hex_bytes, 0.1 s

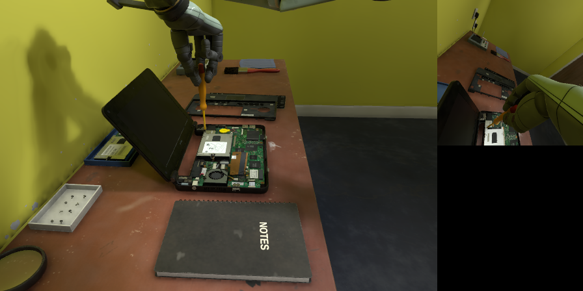R -49 198 673, 7 100 4, 56 -8 83, 3, tips 19 45 148, 30 67 150, 7 69 149, -14 52 67. Camera 359, -2 49 87, 100 4 0

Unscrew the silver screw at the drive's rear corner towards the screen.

7F97FB7FF7F2819697FFF800800800800800800800800800800800800
